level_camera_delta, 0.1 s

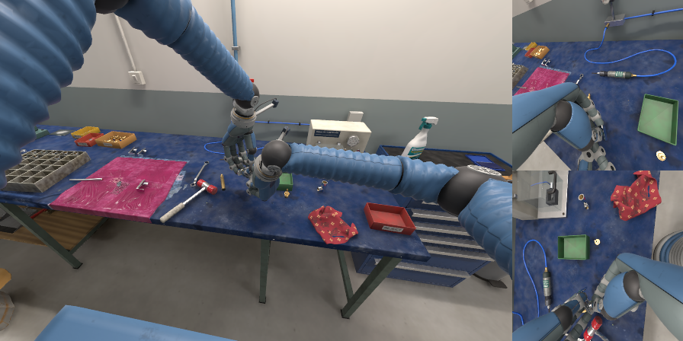R -36 478 614, -63 38 68, 48 88 -4, 0, tips 25 66 197, 32 83 200, 11 72 101, -19 69 90. L -31 463 665, 26 94 -23, 64 -35 -69, 6, tips 25 -69 194, 37 -97 201, 8 -104 202, -23 -110 198. Camera 640, 0 59 80, 100 0 0

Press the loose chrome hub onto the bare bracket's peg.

R491504516500500500500t505528489i504469486m500499500r500500500 L511500484495495500494t505483493i499521493m500519494r501518494
